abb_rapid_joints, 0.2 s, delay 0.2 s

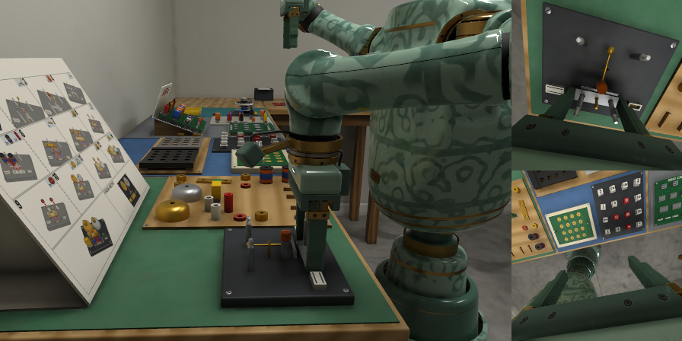R joints 131 58 -79 123 -110 144 -163, 331 -245 302, 0 0 -100, 0 -100 0, 110. L joints 96 83 -98 120 -125 97 8, 386 400 21, 0 0 -100, 0 -100 0, 75. Torso joints 295. Base. Camera 488 893 266, -6 -96 -27, -100 6 1
T_ROB_R: MoveAbsJ [130.7,57.8,-78.6,122.6,-110.1,144.3,-163.5], vmax, fine, tool0;
T_ROB_R: g_MoveTo 110.0;
T_ROB_L: MoveAbsJ [95.9,83.2,-97.8,119.8,-125.2,96.8,7.6], vmax, fine, tool0;
T_ROB_L: g_MoveTo 75.1;
Set_torso [295.1];
Set_base [0.0,0.0,0.0];

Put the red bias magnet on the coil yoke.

T_ROB_L: MoveAbsJ [96.0,83.3,-97.6,119.8,-125.1,97.1,7.4], vmax, fine, tool0;
T_ROB_L: g_MoveTo 90.1;
Set_base [-0.2,0.2,0.0];
